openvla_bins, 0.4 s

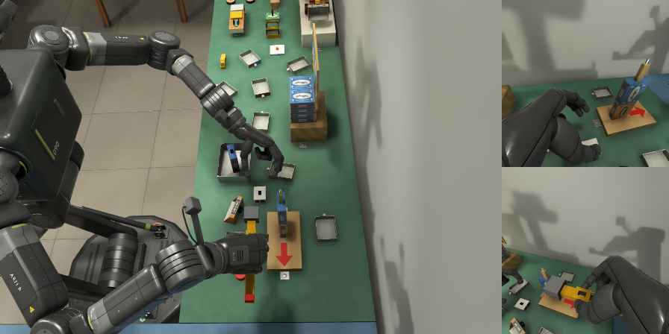R 1 148 980, 9 -1 100, 100 -4 -9, 8, tips 16 30 124, 15 61 125, 6 45 62, -10 43 56, -22 42 51. L 29 15 1268, 8 97 21, -100 7 7, 58, tips 15 -10 124, 24 -83 125, 6 -83 125, -10 -40 65, -22 -39 60. Base. Camera 1143, -9 -58 -81

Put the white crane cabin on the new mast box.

128 128 128 128 128 128 0 128 128 128 128 128 128 128 128 128 128 128 128 128 128 128 124 143 160 131 131 131 153 128 128 128 128 128 128 128 128 128 128 127 129 128 128 128 128 128 128
